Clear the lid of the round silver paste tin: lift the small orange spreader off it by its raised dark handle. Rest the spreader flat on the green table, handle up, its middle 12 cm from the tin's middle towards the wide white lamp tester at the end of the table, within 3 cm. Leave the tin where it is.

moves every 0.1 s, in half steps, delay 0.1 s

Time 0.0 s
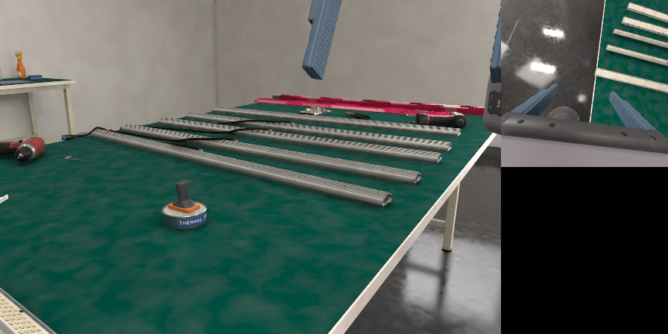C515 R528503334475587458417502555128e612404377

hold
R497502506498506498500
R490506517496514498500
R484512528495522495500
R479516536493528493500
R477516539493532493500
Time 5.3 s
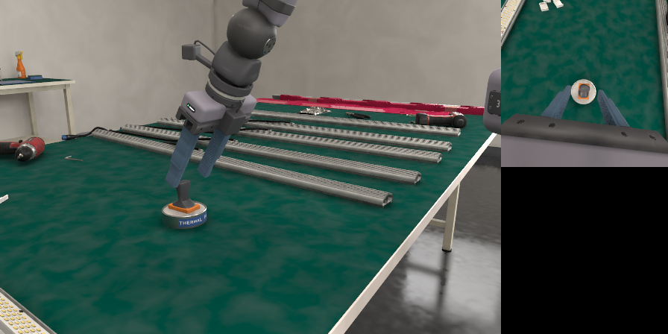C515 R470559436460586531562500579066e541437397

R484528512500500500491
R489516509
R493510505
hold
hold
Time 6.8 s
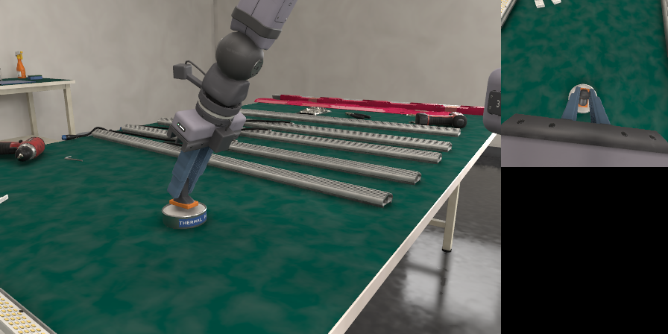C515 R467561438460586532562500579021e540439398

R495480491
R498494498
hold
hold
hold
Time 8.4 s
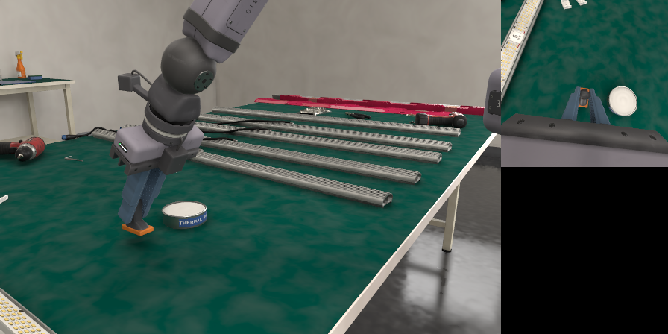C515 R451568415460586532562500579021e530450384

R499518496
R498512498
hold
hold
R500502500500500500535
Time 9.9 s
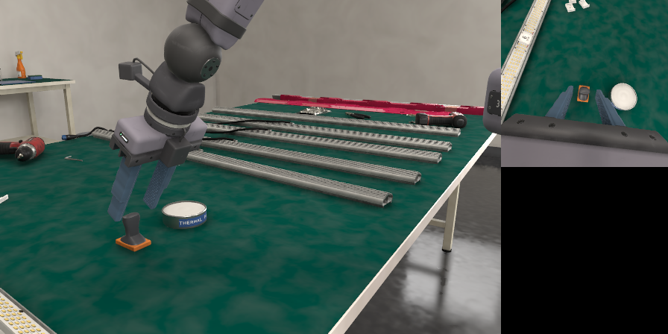C515 R455556410459585532562500579056e537437381

R515460490
R504486497
hold
hold
hold
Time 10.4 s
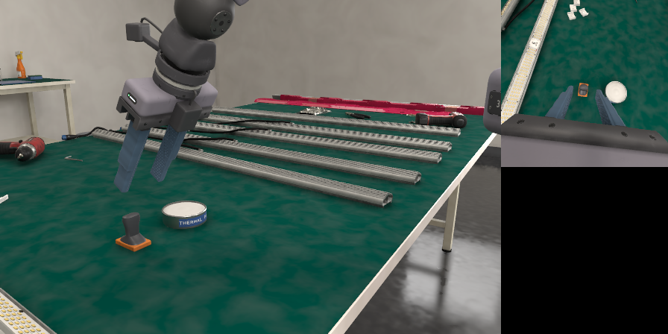C515 R457549408459586532562500579056e540432380

hold
hold
hold
hold
hold
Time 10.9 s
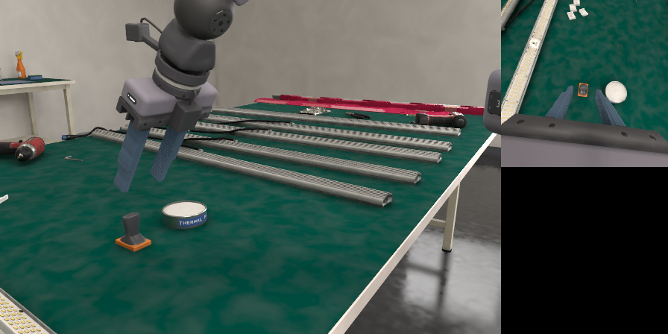C515 R458549408459586532562500579056e540432380

hold
hold
hold
hold
hold
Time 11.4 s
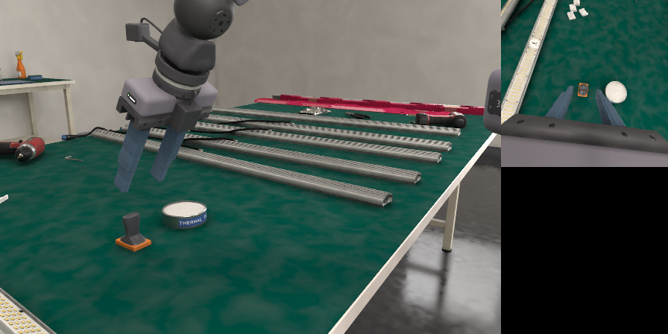C515 R458549408459586532562500579056e540432380

done
